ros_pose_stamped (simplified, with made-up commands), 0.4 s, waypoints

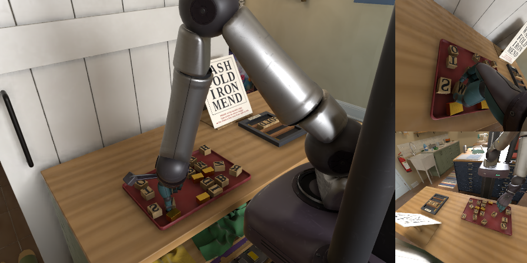R 429 177 28, 0 -1 -100, 91 -42 1, 19, tips 15 23 125, 15 70 126, 7 43 74, -10 41 66, -21 39 59. Base. Camera -162 501 636, 70 -52 -49, -62 -79 -3
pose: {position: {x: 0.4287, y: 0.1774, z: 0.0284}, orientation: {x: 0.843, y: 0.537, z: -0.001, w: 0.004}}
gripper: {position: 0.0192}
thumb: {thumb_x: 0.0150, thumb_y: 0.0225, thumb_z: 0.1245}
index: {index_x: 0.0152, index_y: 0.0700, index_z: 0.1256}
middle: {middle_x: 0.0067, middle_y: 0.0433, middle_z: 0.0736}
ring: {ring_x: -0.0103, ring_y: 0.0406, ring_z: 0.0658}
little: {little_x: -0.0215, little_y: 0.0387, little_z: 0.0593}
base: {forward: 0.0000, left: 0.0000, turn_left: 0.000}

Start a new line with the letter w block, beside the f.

pose: {position: {x: 0.4284, y: 0.1773, z: 0.0449}, orientation: {x: 0.843, y: 0.538, z: -0.001, w: 0.004}}
gripper: {position: 0.0035}
thumb: {thumb_x: 0.0160, thumb_y: 0.0366, thumb_z: 0.1215}
index: {index_x: 0.0174, index_y: 0.0551, index_z: 0.1220}
middle: {middle_x: 0.0067, middle_y: 0.0434, middle_z: 0.0684}
ring: {ring_x: -0.0103, ring_y: 0.0406, ring_z: 0.0616}
little: {little_x: -0.0205, little_y: 0.0401, little_z: 0.0552}
base: {forward: -0.0001, left: -0.0002, turn_left: 0.000}
